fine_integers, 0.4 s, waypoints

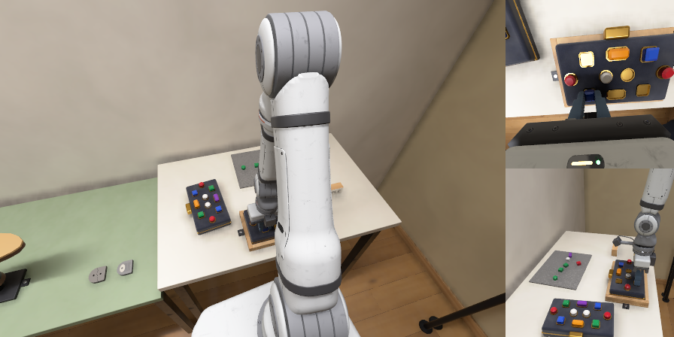R 360 -58 66, 1 0 -100, -9 -100 -1, 18. Base. Camera -2 122 778, 64 -24 -73, -35 -94 0
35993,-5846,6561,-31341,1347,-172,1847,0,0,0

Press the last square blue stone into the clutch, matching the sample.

36072,-5882,5554,-31396,1632,-97,0,-11,0,0
